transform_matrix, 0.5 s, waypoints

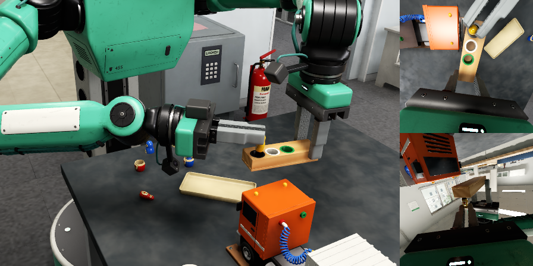R 715 -127 203, 71 70 0, -70 71 1, 9. L 742 -30 167, 0 0 -100, -96 29 0, 37. Camera 1129 -556 517, -70 54 -47, 59 81 4
right matrix: -0.004 -0.702 0.712 0.715 0.007 0.712 0.702 -0.127 -1.000 0.008 0.002 0.203; gripper: 0.009
left matrix: -0.295 -0.956 -0.002 0.742 -0.956 0.295 0.001 -0.030 -0.001 0.002 -1.000 0.167; gripper: 0.037

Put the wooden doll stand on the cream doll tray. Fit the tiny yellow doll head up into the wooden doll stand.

right matrix: -0.004 -0.701 0.713 0.713 -0.002 0.713 0.701 -0.126 -1.000 0.001 -0.004 0.191; gripper: 0.000
left matrix: -0.295 -0.955 -0.002 0.742 -0.955 0.295 0.000 -0.031 0.000 0.002 -1.000 0.168; gripper: 0.027
